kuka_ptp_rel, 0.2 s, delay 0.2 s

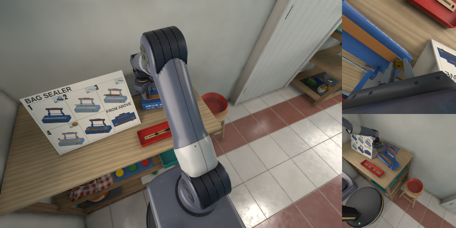R joints -4 51 70 0 59 -40, 595 41 95, 0 0 -100, -70 71 0, 25. Torso joints 488. Base. Head -22 54. Camera 9 127 724, 54 -22 -81, -37 -93 0

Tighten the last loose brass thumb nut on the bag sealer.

PTP_REL {A1 0.02, A2 -0.02, A3 0.05, A4 0.07, A5 -0.07, A6 23.20}
GRIP(0.0)
